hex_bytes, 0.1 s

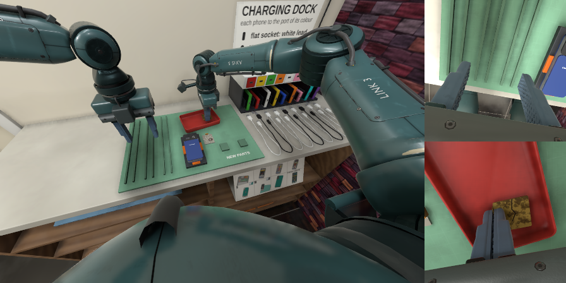R -21 366 472, 0 100 1, -27 -1 96, 0. L -193 276 277, 1 100 0, 96 -1 26, 59. Base. Head -15 47. Camera 395, 0 74 68, 100 0 0

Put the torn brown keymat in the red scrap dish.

800800800800800800DC380080080080080080076D800800800800800
